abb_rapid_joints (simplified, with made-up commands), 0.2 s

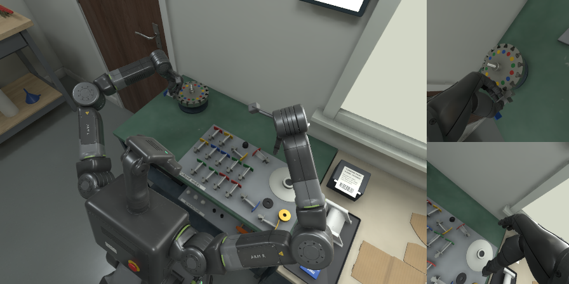R joints 156 52 -88 90 -83 101 -142, 501 -287 308, 0 0 -100, 100 0 0, 96, tips 15 -12 123, 21 106 124, 4 106 125, -13 107 122, -28 104 102. L joints 145 39 -118 74 102 -78 14, 634 296 126, -22 24 -94, -95 18 27, 1, tips 15 -38 124, 23 -54 125, 6 -54 125, -10 -43 56, -22 -42 51. Torso joints 108. Base. Camera -22 -357 943, 50 32 -80, 53 -85 -1
T_ROB_R: MoveAbsJ [155.7,52.2,-88.4,89.7,-82.7,100.9,-141.7], v10, fine, tool0;
T_ROB_R: g_MoveTo 96.0;
T_ROB_R: Set_thumb [14.9,-12.0,123.1];
T_ROB_R: Set_index [21.1,105.6,124.2];
T_ROB_R: Set_middle [3.9,106.3,125.3];
T_ROB_R: Set_ring [-12.6,106.7,121.6];
T_ROB_R: Set_little [-28.2,104.3,102.2];
T_ROB_L: MoveAbsJ [144.6,38.5,-118.0,73.5,102.3,-78.1,14.4], v10, fine, tool0;
T_ROB_L: g_MoveTo 0.9;
T_ROB_L: Set_thumb [14.9,-38.3,123.5];
T_ROB_L: Set_index [23.5,-54.1,125.0];
T_ROB_L: Set_middle [5.8,-54.4,124.9];
T_ROB_L: Set_ring [-10.1,-42.7,55.7];
T_ROB_L: Set_little [-22.0,-41.9,50.6];
Set_torso [108.2];
Set_base [0.0,0.0,0.0];

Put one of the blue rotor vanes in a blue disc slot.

T_ROB_L: MoveAbsJ [140.5,31.7,-121.1,55.7,102.0,-80.3,18.1], v400, fine, tool0;
T_ROB_L: g_MoveTo 0.0;
T_ROB_L: Set_thumb [16.9,-51.8,118.9];
T_ROB_L: Set_index [21.9,-46.8,122.1];
T_ROB_L: Set_middle [5.4,-48.5,121.8];
T_ROB_L: Set_ring [-10.5,-42.2,56.4];
T_ROB_L: Set_little [-21.6,-41.9,50.4];
Set_base [-0.1,0.0,0.0];
